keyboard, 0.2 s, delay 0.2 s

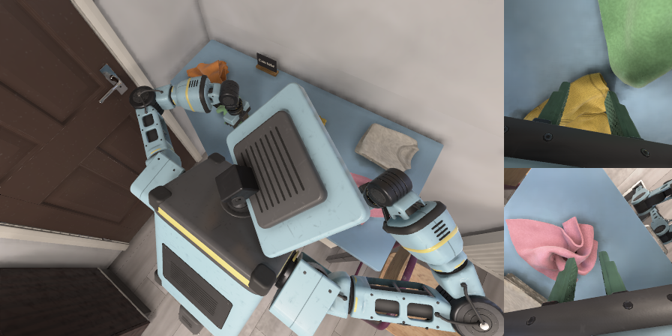R 266 774 175, 0 100 1, -91 1 -41, 31. L -132 884 564, 10 99 -6, 59 -1 81, 49. Base. Camera 1746, -10 92 38, 99 10 0

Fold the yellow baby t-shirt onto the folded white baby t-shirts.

L> f5 x3
